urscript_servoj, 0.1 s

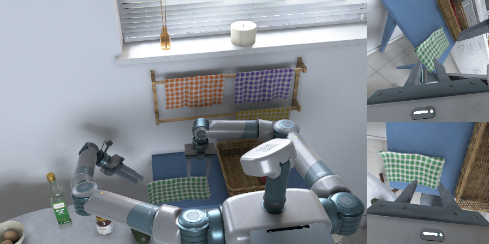R joints 90 -3 -87 79 89 -88 83, 579 172 110, 1 8 -100, 0 -100 -8, 71. L joints 80 62 -89 62 137 -88 -31, 617 445 82, -8 -74 -67, -41 -59 70, 40. Torso joints 616. Base. Camera -752 311 1364, 81 -5 -58, -10 -99 -5
servoj([1.5758, -0.0593, -1.5240, 1.3859, 1.5597, -1.5329, 1.4505]) # right
rq_move(113) # right
servoj([1.4002, 1.0749, -1.5530, 1.0759, 2.3905, -1.5397, -0.5431]) # left
rq_move(175) # left
set_torso([0.616])
set_base([0.000, 0.000, 0.0000])

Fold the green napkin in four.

servoj([1.5718, 0.0877, -1.4762, 1.5646, 1.5793, -1.5137, 1.4828]) # right
rq_move(118) # right
servoj([1.3705, 1.0220, -1.6029, 0.9676, 2.4634, -1.5788, -0.5561]) # left
set_torso([0.614])
set_base([0.000, 0.000, 0.0005])
